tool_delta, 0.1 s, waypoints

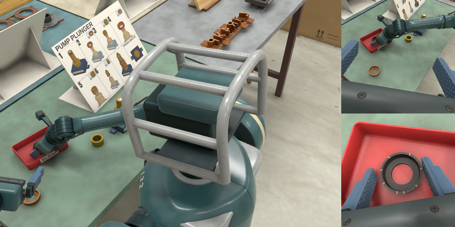R -482 1007 901, -64 73 26, 39 1 92, 67. L -358 652 520, 0 40 91, 99 15 -7, 110. Base. Camera 1027, -1 69 73, 100 1 0

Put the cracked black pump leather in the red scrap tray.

R502501497499499501501 L500500500 B500500500
